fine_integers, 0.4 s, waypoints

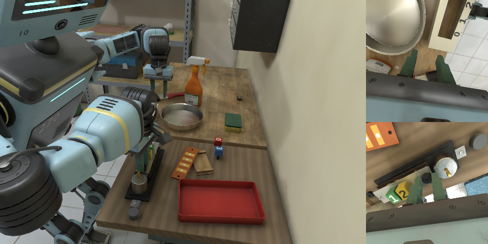R 446 -101 69, 0 -1 -100, -14 -99 1, 20. L 372 294 100, 0 -1 -100, -100 -9 0, 38. Base. Camera 655 -587 563, -16 82 -55, 97 22 4
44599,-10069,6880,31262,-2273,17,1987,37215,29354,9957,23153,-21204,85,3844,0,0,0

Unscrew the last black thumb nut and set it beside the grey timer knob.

44603,-10070,6886,29257,11402,-85,1496,37237,29365,9989,23149,-21204,81,3844,5,-1,0
